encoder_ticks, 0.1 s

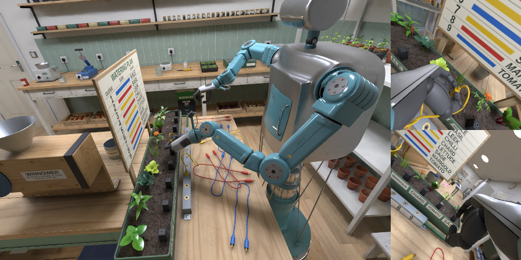R joints 104 85 -126 135 6 -49 89, 444 -332 175, 36 0 -93, 93 0 36, 12, tips 17 28 106, 18 66 108, 6 44 74. L joints 35 7 -41 90 -4 -58 127, 606 6 143, 53 -74 -40, -66 -66 35, 1, tips 16 -36 105, 20 -58 110, 7 -46 62. Torso joints 380. Base. Camera 479 717 652, 1 -84 -54, -100 3 -7
3226,3010,611,3584,2121,1487,3059,12,17,28,106,18,66,108,6,44,74,2445,2132,1581,3076,2004,1387,3490,1,16,-36,105,20,-58,110,7,-46,62,380,0,0,2048

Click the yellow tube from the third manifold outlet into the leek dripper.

3226,3010,611,3584,2121,1487,3059,12,17,27,107,18,66,108,6,44,74,2425,2135,1575,3073,1946,1441,3503,1,19,-49,99,21,-43,100,7,-46,62,380,0,0,2048
